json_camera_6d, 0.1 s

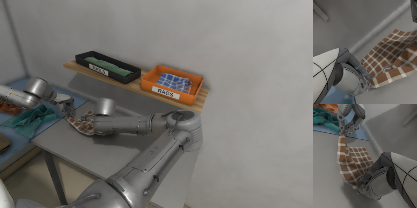R -285 126 888, -14 82 55, -36 -56 74, 0, tips 17 44 134, 25 55 136, 6 56 137, -11 51 132. L -477 58 944, -14 83 54, -47 43 -77, 0, tips 18 -46 133, 25 -59 135, 7 -58 134, -12 -54 132. Base. Camera 752, 13 -81 -57
{"right": {"position": [-0.285, 0.126, 0.888], "rotation": [-0.920, 0.096, -0.379, -0.364, -0.562, 0.743], "gripper": 0.000, "thumb": [0.017, 0.044, 0.134], "index": [0.025, 0.055, 0.136], "middle": [0.006, 0.056, 0.137], "ring": [-0.011, 0.051, 0.132]}, "left": {"position": [-0.477, 0.058, 0.944], "rotation": [0.872, 0.365, -0.325, -0.467, 0.427, -0.775], "gripper": 0.000, "thumb": [0.018, -0.046, 0.133], "index": [0.025, -0.059, 0.135], "middle": [0.007, -0.058, 0.134], "ring": [-0.012, -0.054, 0.132]}, "base": [0.000, 0.000, 0.000]}

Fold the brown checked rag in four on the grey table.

{"right": {"position": [-0.275, 0.124, 0.866], "rotation": [-0.918, 0.084, -0.387, -0.367, -0.549, 0.751], "gripper": 0.000, "thumb": [0.020, 0.066, 0.125], "index": [0.022, 0.042, 0.130], "middle": [0.006, 0.047, 0.132], "ring": [-0.011, 0.051, 0.132]}, "left": {"position": [-0.468, 0.057, 0.921], "rotation": [0.877, 0.358, -0.321, -0.457, 0.413, -0.788], "gripper": 0.000, "thumb": [0.019, -0.062, 0.126], "index": [0.023, -0.047, 0.131], "middle": [0.006, -0.054, 0.132], "ring": [-0.012, -0.054, 0.132]}, "base": [0.000, 0.000, 0.000]}
